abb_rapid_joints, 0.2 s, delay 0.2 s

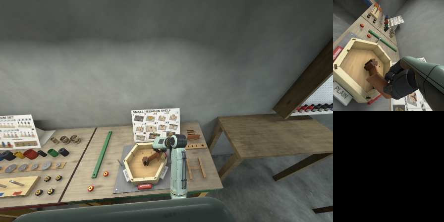R joints -84 9 116 30 -99 -62, 25 482 172, 10 20 -98, -90 44 -1, 2, tips 19 47 148, 31 68 149, 7 67 150, -14 52 68. Torso joints 755. Base. Head 86 42. Camera 36 83 902, 5 74 -67, 100 -7 0
MoveAbsJ [-84.2,9.3,116.3,30.4,-98.8,-62.2], vmax, fine, tool0;
g_MoveTo 1.6;
Set_thumb [19.2,46.6,148.3];
Set_index [31.2,67.5,149.4];
Set_middle [6.7,67.0,150.0];
Set_ring [-14.2,52.1,67.5];
Set_torso [754.5];
Set_base [0.0,0.0,0.0];
Set_head [86.0,42.0];

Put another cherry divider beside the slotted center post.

MoveAbsJ [-92.5,5.7,120.6,35.1,-103.5,-67.3], vmax, fine, tool0;
g_MoveTo 0.0;
Set_thumb [24.2,79.6,133.3];
Set_index [27.1,50.5,142.4];
Set_middle [6.7,49.0,141.0];
Set_ring [-14.3,52.2,67.5];
Set_base [0.1,0.0,0.0];
Set_head [85.9,42.0];
